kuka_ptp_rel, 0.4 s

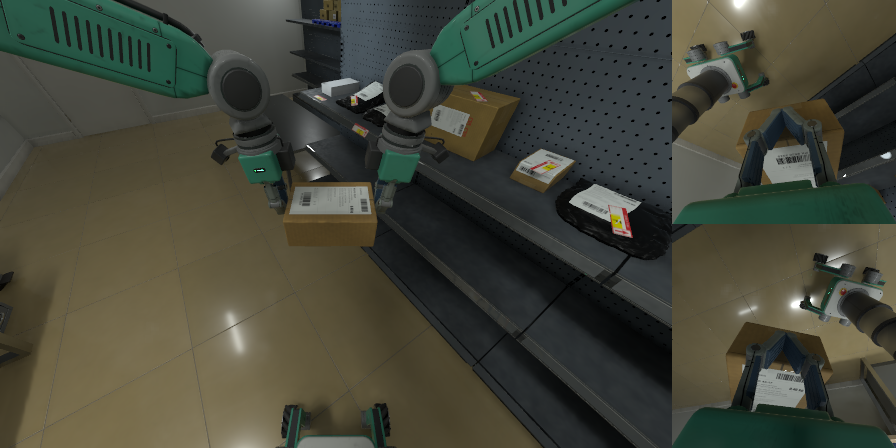R joints 139 8 37 103 -32 -47 -42, 471 -92 158, 0 12 -99, -100 0 0, 0. L joints 128 22 53 105 -55 -58 -27, 471 98 157, 0 -12 -99, 100 0 0, 0. Torso joints 333. Base. Head 0 45. Camera 126 -8 459, 70 0 -71, 0 -100 -1

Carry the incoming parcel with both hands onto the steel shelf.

R: PTP_REL {A1 0.10, A2 0.92, A3 -0.35, A4 0.61, A5 -0.26, A6 0.32, A7 -0.45}
L: PTP_REL {A1 -0.06, A2 -1.01, A3 0.26, A4 -0.54, A5 0.21, A6 -0.20, A7 0.46}
SET_base({forward 0.5, left 0.0, turn_left 0.06})
